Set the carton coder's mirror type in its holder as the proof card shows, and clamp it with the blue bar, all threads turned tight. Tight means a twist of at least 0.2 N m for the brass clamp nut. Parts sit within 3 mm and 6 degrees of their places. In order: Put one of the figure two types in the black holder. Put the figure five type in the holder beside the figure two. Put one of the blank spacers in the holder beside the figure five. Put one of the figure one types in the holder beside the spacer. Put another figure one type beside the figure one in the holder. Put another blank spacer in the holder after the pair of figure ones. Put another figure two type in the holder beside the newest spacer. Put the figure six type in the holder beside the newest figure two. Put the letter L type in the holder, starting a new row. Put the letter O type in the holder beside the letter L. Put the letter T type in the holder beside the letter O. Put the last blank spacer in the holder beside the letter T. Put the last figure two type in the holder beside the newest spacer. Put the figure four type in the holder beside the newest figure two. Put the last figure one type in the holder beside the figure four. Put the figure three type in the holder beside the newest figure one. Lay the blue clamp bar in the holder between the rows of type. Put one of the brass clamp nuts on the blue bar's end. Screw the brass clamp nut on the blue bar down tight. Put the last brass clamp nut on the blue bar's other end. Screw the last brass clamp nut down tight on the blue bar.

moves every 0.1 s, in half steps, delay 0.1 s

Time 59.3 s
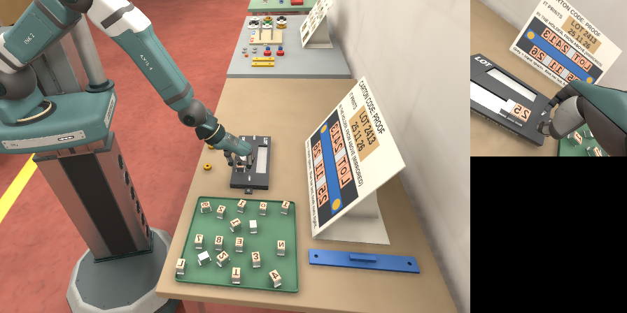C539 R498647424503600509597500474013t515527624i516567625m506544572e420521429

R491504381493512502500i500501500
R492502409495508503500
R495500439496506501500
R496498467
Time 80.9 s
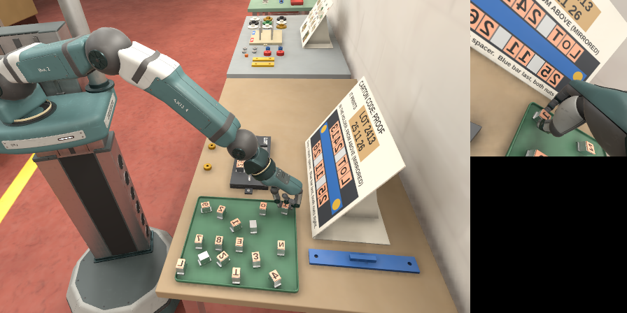C539 R530655394501600503595500470006t515531624i516561626m506544572e431550416

hold
R500500500503504499500
R500502500505508497500
R499502497509516497500
R497504497515522494500
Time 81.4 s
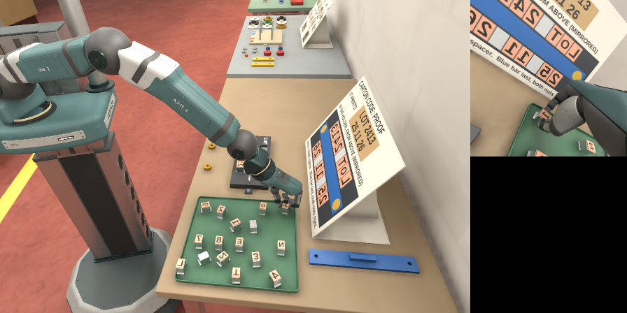C539 R530655394502600505594500467006t515532625i516561626m506544571e431550416

R497504497520530490500
R495504496525536487500
R495504496526538485500
R493504496525536483500
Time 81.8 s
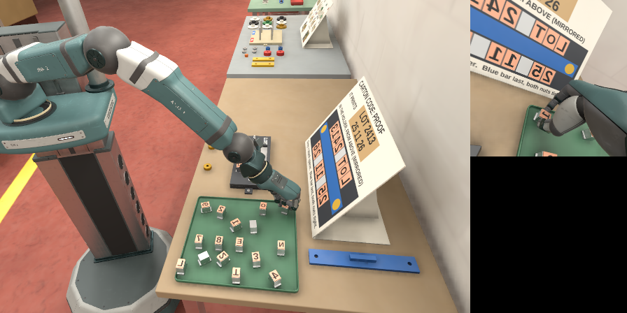C539 R529655394511598517586500449006t515532625i516561626m506544571e431549415

R493504496526536479500
R493504496525536477500
R493506496525532475500
R492506497524530472500
